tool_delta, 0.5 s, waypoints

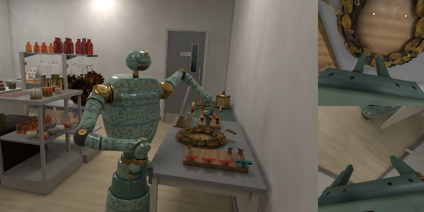R -67 654 1069, 0 100 0, 79 0 61, 110. L 414 529 1779, 11 99 -5, 38 0 93, 30. Base. Camera 683, 1 22 98, 100 -4 0

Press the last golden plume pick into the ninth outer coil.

R500500500 L494385500515493593500 B500500500
